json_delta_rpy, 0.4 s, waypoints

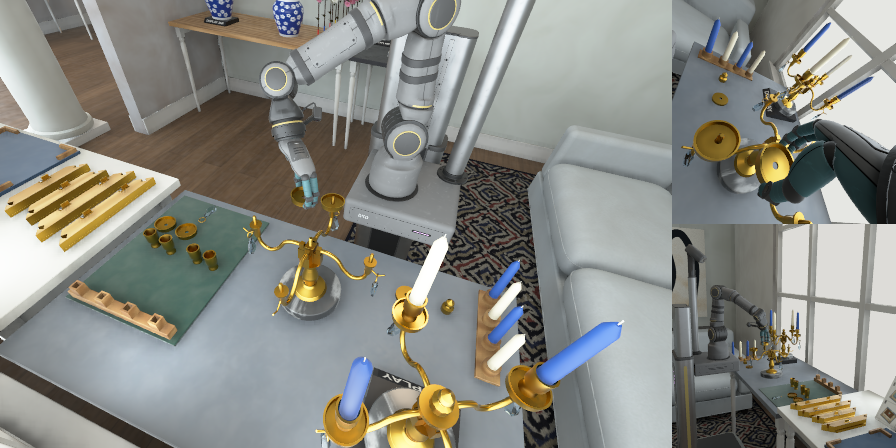R 321 -152 235, -1 -3 -100, 71 70 -2, 49, tips 13 9 104, 21 70 105, 5 70 105. Base. Camera 791 60 656, -69 -20 -70, -34 94 7

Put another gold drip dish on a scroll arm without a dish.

{"arm": {"position": {"x": 40.3, "y": 117.8, "z": 14.6}, "rotation": {"roll": 0.1, "pitch": 0.1, "yaw": 10.5}, "grip": 0.42, "thumb": {"thumb_x": 1.4, "thumb_y": 11.1, "thumb_z": -1.0}, "index": {"index_x": -0.6, "index_y": -6.2, "index_z": -0.1}, "middle": {"middle_x": 0.0, "middle_y": -5.8, "middle_z": -0.8}}, "base": {"forward": -0.1, "left": 0.0, "turn_left": 0.0}}
